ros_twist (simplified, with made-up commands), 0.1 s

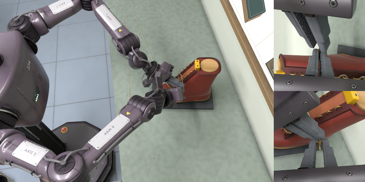R 684 14 224, 53 57 -62, 83 -21 52, 12. L 692 41 215, 81 -34 -47, -49 4 -87, 3. Base. Camera 565 -500 1103, -5 51 -86, 100 -3 -8

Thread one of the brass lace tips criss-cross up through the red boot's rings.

right_twist: {linear: {x: -0.045, y: -0.113, z: -0.023}, angular: {x: 0.01, y: -0.12, z: 0.05}}
right_gripper: {position: 0.012}
left_twist: {linear: {x: -0.004, y: -0.017, z: 0.019}, angular: {x: -0.10, y: 0.01, z: 0.05}}
left_gripper: {position: 0.000}
cmd_vel: {linear: {x: 0.000, y: 0.000}, angular: {z: 0.00}}
